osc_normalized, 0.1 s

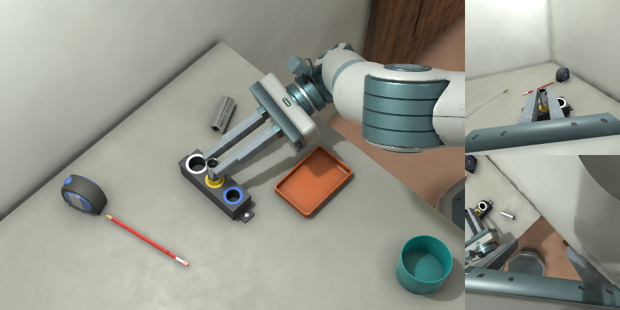R 720 -140 1060, 0 0 -100, 0 -100 0, 128. L 766 198 889, 74 62 -26, 64 -77 0, 21. Camera 624 800 2012, 9 -48 -87, -99 -12 -4

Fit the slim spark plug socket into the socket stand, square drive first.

[0.000, 0.000, 0.000, 0.000, 0.000, 0.000, -1.00, 0.001, 0.001, -0.015, 0.000, 0.000, 0.000, 1.00]
